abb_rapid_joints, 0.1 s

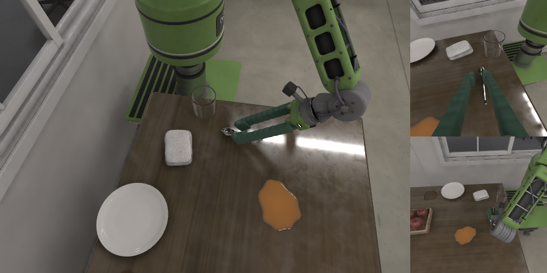R joints 46 70 61 -28 87 -30, 345 -501 47, -71 5 -70, 7 100 0, 24. Torso joints 115. Camera 345 -920 742, -13 48 -87, 98 19 -5
MoveAbsJ [46.0,69.7,61.2,-28.3,86.5,-30.1], vmax, fine, tool0;
g_MoveTo 23.8;
Set_torso [115.0];

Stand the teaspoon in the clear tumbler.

MoveAbsJ [45.6,69.2,62.6,-27.5,86.3,-28.8], vmax, fine, tool0;
